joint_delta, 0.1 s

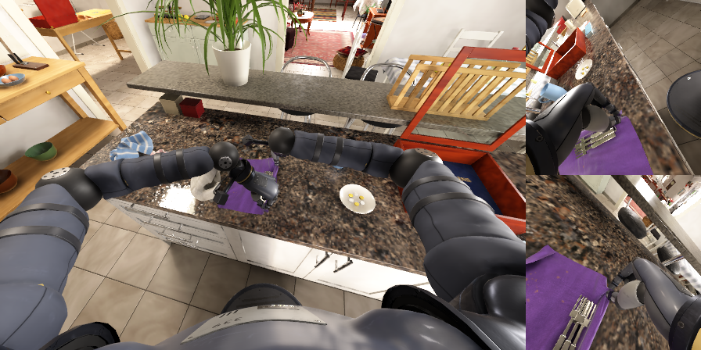R joints 70 30 -82 100 35 -87 85, 584 -108 42, 1 -1 -100, 96 -26 1, 0, tips 15 39 124, 17 53 124, 7 45 62, -11 43 56, -22 42 51. L joints 72 27 -87 106 92 -56 -32, 394 -41 42, 0 -1 -100, 26 97 -1, 0, tips 14 -39 125, 17 -51 126, 6 -45 63, -10 -43 56, -22 -42 51. Torso joints 751. Base. Head -6 52. Camera 125 -7 546, 62 -6 -78, -10 -100 0

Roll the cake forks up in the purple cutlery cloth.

R503492502495501496499500t503525489i505477488m500499501r500499500l501500500 L504504503497512490494500t505469485i505530484m500500500r499500501l500500500 B500500500
